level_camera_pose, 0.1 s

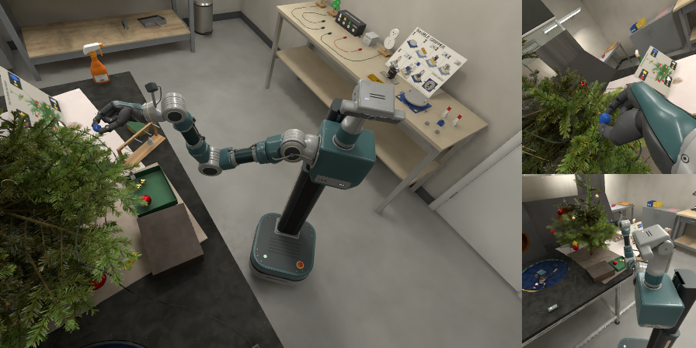R -383 657 610, -63 26 -73, -76 1 65, 9, tips 17 30 124, 15 64 125, 7 45 63, -10 43 56, -22 42 51. Base. Camera 1137, 12 80 59, 99 -15 0
R404664403437526427424501565009t500500500i500500500m500500500r500500500l500500500 B500500500

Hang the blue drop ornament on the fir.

R395666396436525427425500566000t500510497i502490497m500500501r500500501
